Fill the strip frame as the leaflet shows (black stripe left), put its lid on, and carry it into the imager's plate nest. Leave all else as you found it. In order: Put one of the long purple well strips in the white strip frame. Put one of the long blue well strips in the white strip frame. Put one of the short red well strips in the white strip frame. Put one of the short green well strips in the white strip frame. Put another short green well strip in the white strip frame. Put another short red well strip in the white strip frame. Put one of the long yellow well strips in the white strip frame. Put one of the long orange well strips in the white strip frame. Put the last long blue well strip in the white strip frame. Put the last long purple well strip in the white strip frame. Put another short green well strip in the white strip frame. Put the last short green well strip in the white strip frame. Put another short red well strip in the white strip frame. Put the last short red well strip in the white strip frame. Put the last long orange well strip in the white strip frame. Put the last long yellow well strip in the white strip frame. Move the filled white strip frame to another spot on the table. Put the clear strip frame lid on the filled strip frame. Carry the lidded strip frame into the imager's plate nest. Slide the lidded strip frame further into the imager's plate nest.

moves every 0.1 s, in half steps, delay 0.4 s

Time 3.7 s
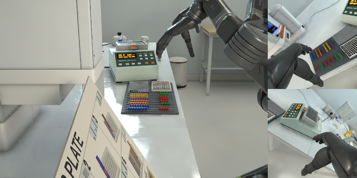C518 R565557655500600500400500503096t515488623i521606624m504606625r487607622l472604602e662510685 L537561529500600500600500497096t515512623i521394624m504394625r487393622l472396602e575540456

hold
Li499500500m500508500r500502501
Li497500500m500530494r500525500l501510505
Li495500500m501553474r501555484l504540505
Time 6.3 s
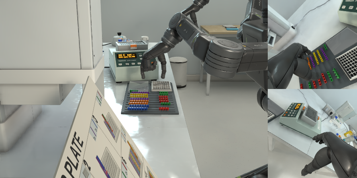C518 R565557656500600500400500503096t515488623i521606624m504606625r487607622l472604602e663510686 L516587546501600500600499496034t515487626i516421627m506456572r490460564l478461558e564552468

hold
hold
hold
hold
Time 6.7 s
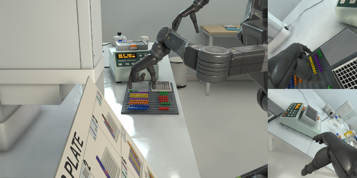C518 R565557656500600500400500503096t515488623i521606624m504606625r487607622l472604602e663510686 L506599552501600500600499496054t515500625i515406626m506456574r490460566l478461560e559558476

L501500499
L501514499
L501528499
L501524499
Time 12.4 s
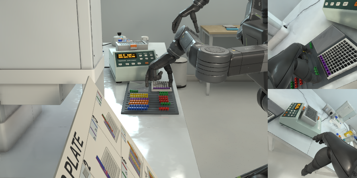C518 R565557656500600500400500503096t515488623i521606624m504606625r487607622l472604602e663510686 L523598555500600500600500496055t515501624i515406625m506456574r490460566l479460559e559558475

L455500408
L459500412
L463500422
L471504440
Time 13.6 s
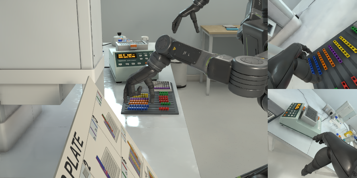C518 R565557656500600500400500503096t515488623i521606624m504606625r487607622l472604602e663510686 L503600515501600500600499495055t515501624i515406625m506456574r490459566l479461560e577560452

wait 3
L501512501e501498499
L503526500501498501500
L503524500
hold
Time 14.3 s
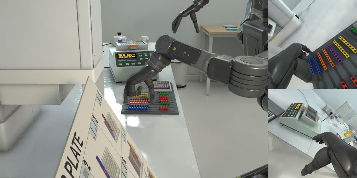C518 R565557656500600500400500503096t515488623i521606624m504606625r487607622l472604602e663510686 L503600516500600500600500495055t515501624i515406625m506456574r490459566l479461560e577560452

hold
hold
Lt500494500i500506500
hold
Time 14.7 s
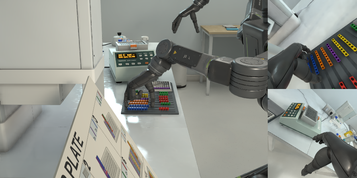C518 R565557656500600500400500503096t515488623i521606624m504606625r487607622l472604602e663510686 L503604516500600501600500496055t514501624i515406625m506456574r490459566l479461560e577561452

Li500506500
Lt500494500i500506500
Lt500497500i500501500
Lt501494500i501505500m500500499r500500499l500500499
L500492500m500500497r500500497l500500497
L500480500t501494500i501506500
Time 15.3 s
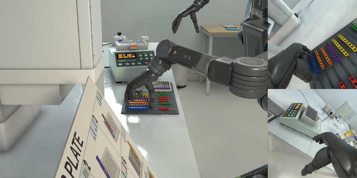C518 R565557656500600500400500503096t515488623i521606624m504606625r487607622l472604602e663510686 L504604516500600501600500496048t514497624i515411625m506456574r490459566l479461560e577561452

L507468510t500494501m500500497r499500497
L516462529m500500497r499500497l500500498
L528470556
L539484579
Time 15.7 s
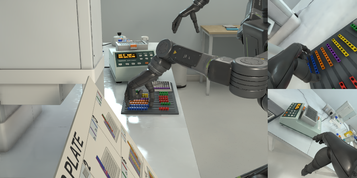C518 R565557656500600500400500503096t515488623i521606624m504606625r487607622l472604602e663510686 L503603516500600501600500496046t515496624i515413625m506456572r491459564l479460558e577561452

L545496592e459492544
L548498598e455490551
L548500598
L549498596
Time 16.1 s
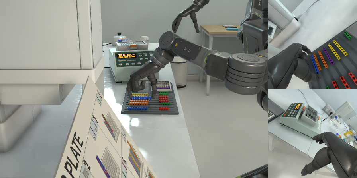C518 R565557656500600500400500503096t515488623i521606624m504606625r487607622l472604602e663510686 L507597523500600501600500496046t515495625i515413625m506456569r490460561l478460556e575559454

L549498596
L548498595
L545500592e461494578
L539502576e470492570
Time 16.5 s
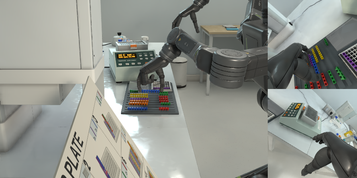C518 R565557656500600500400500503096t515488623i521606624m504606625r487607622l472604602e662511686 L516597542500600501600500496046t514495625i515413625m506456569r490460561l478460555e567558463

L528506553
L516512529
L508512512t502494500i500505500r500499499
hold
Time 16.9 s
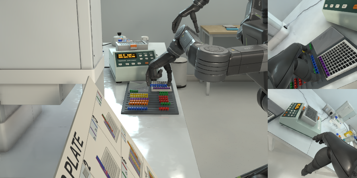C518 R565557657500600500400500503096t515488623i521606624m504606625r487607622l472604602e663510685 L525597560500600501600500496046t514495625i515413625m506456569r490460561l478460555e558558478

hold
hold
L500500497500502500500
L499502496t499495500
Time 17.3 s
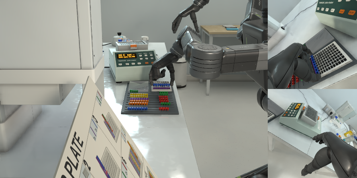C518 R565557656500600500400500503096t515488623i521606624m504606625r487607622l472604602e662510686 L528599566500600501600500496046t515495625i515413625m506456569r490459561l478460555e555558485

L499506496501502499500
L500510497
L500508497
hold
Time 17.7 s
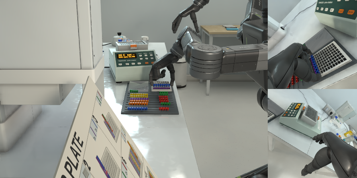C518 R565557657500600500400500503096t515488623i521606624m504606625r487607622l472604602e663510686 L528600566500600500600500495046t516495624i515413625m506456569r490459560l478460555e555558485

hold
L503500497
hold
Lt500497500i500503500
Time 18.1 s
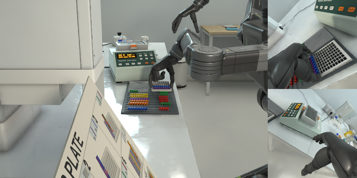C518 R565557656500600500400500503096t515488623i521606624m504606625r487607622l472604602e663510686 L527601566501600501600500494046t515495624i515413625m506456569r490459560l478460555e555559484

Lt500501500i500501500
Li500499500
Lt500502500i500498500
Lt500502500i500497500
Lt500503500i500497500
Lt500503500i500494500m500500502r500500502l500500502
Li500496500m500500504r500501503
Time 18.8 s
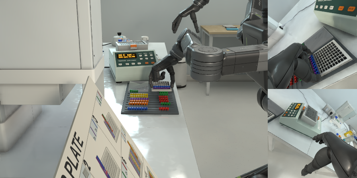C518 R565557656500600500400500503096t515488623i521606624m504606625r487607622l472604602e663510686 L527602566501600501600500494048t515497624i515412625m506456569r490459560l478460555e556559484

Lm500500504r500501504l501501502
Lm500500503l500500502
L500494500m500500502r500500502
L500486500i500501500r500500502l500500502
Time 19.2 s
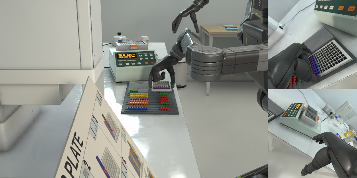C518 R565557656500600500400500503096t515488623i521606624m504606625r487607622l472604602e662510686 L527602566501600501600500494053t515500624i515407625m506456569r490459561l478460556e556559484

L501480501499500501500m500500501
L503480500499498501500
L501486499
hold
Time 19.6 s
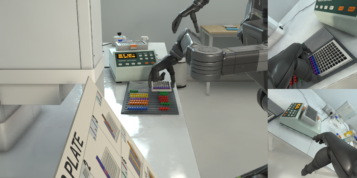C518 R565557656500600500400500503096t515488623i521606624m504606625r487607622l472604602e663510686 L527601566501600501600499494054t515500624i515406625m506456573r490460565l478461559e555559484

L500496497
hold
hold
Li500499500
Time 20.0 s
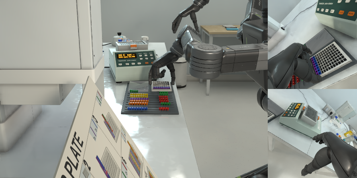C518 R565557657500600500400500503096t515488623i521606624m504606625r487607622l472604602e663510686 L527598566500600500600500495054t515500624i515406625m506456574r490460566l478461560e555557485

Lt500503500i500496500
Lt500507500i500492500
Lt500510499i500491499
Lt500509499i500493499
Li500496499
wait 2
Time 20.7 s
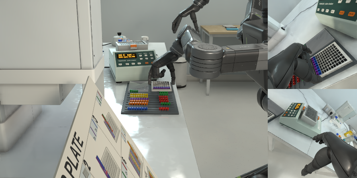C518 R565557656500600500400500503096t515488623i521606624m504606625r487607622l472604602e663510686 L527598566500600500600500495060t515503624i515402625m506456574r490460566l478461560e555557485

hold
L501498477t500490502i500505502
L501498455t500485502i500511502
L499498426500498500500t500485499i500511502
L500498412t500489495i500512498e538496421
L499498405t500491489i500510493
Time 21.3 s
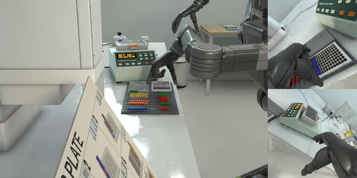C518 R565557656500600500400500503096t515488623i521606624m504606625r487607622l472604602e663510686 L527598566500600500600500495072t515512623i515394624m506456574r490460566l478461560e555557485

L500498412t501489484i500510488
L499504432t501492488i501511484
L501510452t500495492i500506490
L499510476t500497497i501503494
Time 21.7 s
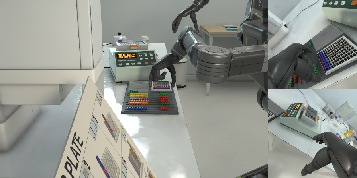C518 R565557656500600500400500503096t515488623i521606624m504606625r487607622l472604602e662510686 L527598554500600500600500496048t515495623i515408626m506456574r490460566l478461560e560558474

Lt500499500i500500501
Lt500494498i501506497m500500498r500500498l501500498
Lt500499499i500500499m500500501r501500500l501500500
L501498499t500496499i500503499m500500499r500500499l501500499
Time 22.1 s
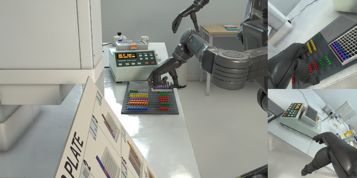C518 R565557656500600500400500503096t515488623i521606624m504606625r487607622l472604602e663511686 L527599541500600500600500496030t516484608i516422609m506456574r490460566l478461560e568559462

Lt500503500i500498500m500500501r500500501l500500501
hold
L502498496
Lt500501500
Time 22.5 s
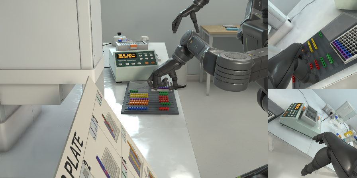C518 R565557656500600500400500503096t515488623i521606624m504606625r487607622l472604602e663511686 L527600540500600500600500496024t516480606i516426607m506456573r490460565l479461559e569559461

hold
hold
L501522501
L501544501
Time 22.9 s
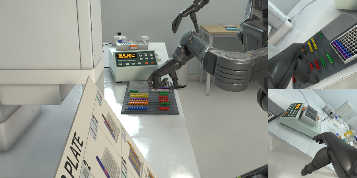C518 R565557656500600500400500503096t515488623i521606624m504606625r487607622l472604602e663511686 L527600539500600500600500496028t516483606i516424607m506456574r490460566l479461560e569559461

L501548501
L501534499
L501516499
hold
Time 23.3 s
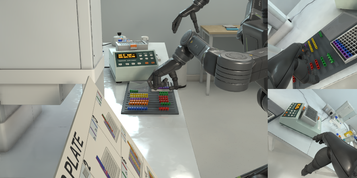C518 R565557656500600500400500503096t515488623i521606624m504606625r487607622l472604602e663510686 L527601539500600500600500496028t516483606i516424607m506456574r490460566l479461560e569560460

hold
Lt500497500i500502501
Lt501495500i501508501
Li501507501
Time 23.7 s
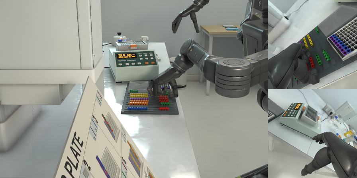C518 R565557656500600500400500503096t515488623i521606624m504606625r487607622l472604602e663511686 L527608539500600500600500496028t516483606i516424607m506456574r490460566l479461560e569564460

Lt500497500
Lt500498500i501505500
L501500499500502500500t499500500
Lt500501500i500503499m500500499r500500499l500500499
L503502500m500500497r500500497l500500498
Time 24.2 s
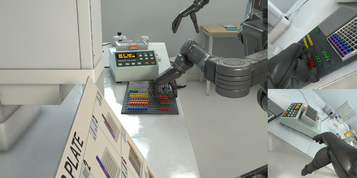C518 R565557656500600500400500503096t515488623i521606624m504606625r487607622l472604602e663510686 L527608539500600500600500496021t517479606i517429608m506456574r490460566l479461560e569564460

L503500500t501497499i500504498l501500497
L501488501t501498499m500500497r500500497e499488501
L500476503t501498500m500500497r500499498l501499498
L498464516r500499498
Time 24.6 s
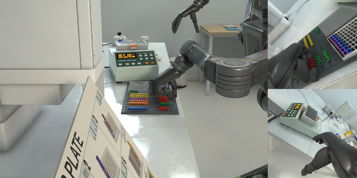C518 R565557656500600500400500503096t515488623i521606624m504606625r487607622l472604602e663510686 L527608539500600500600500495020t516479607i517430608m506456574r490460566l479461560e569564460

L495464532i500503500l500499499
L491474558
L489488579500498500500
L489498590e449494586
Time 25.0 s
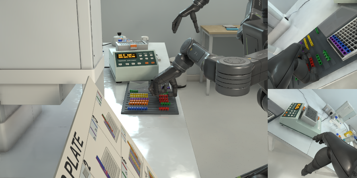C518 R565557656500600500400500503096t515488623i521606624m504606625r487607622l472604602e663510686 L527606540500600500600500495019t517478606i517431608m506456570r490460562l479461556e569562460

L487500592
L489500579
L492504562
L496508537
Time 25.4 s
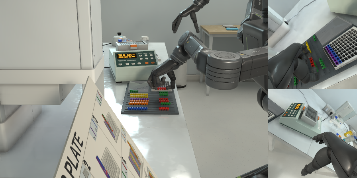C518 R565557656500600500400500503096t515488623i521606624m504606625r487607622l472604602e663510686 L526602550500600500600500496019t517477607i517431608m506456569r490459561l479460555e563560470

L498512516
L500508503
hold
hold
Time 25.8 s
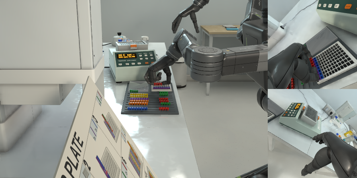C518 R565557657500600500400500503096t515488623i521606624m504606625r487607622l472604602e663510686 L523602566500600500600500496019t517477607i517431608m506456569r490459561l479460555e555560485

hold
L501502499
L500504497500502500500
L500508497
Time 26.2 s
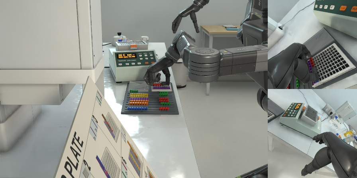C518 R565557656500600500400500503096t515488623i521606624m504606625r487607622l472604602e662510685 L523604568500600500600500496019t517477607i517431608m506456569r490459561l479460555e554561487

L500510497
hold
hold
hold
L501502499500500500500t499500500i500502500
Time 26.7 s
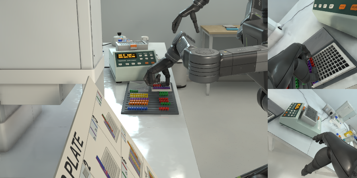C518 R565557656500600500400500503096t515488623i521606624m504606625r487607622l472604602e663510686 L523605568500600500600500495019t517477607i517431608m506456569r490459561l479460555e555561487

Lt499500500i500501500
Lt500501500i500499500
Lt500502500i500498500
Lt500503500i500497500
Lt499503500i499496500
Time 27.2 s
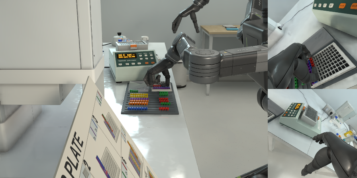C518 R565557656500600500400500503096t515488623i521606624m504606625r487607622l472604602e662510686 L523606568499600500600501495019t517478607i517431608m506456569r490459561l479460555e555562487

Lt498505500i499492500m500500502r500500502l500500501
Lt497505500i499492500m500500504l500501502
L502500496t497505500i499495500m500500504r500501503l500501503
Lt499504500i500499500m500500503r500500502
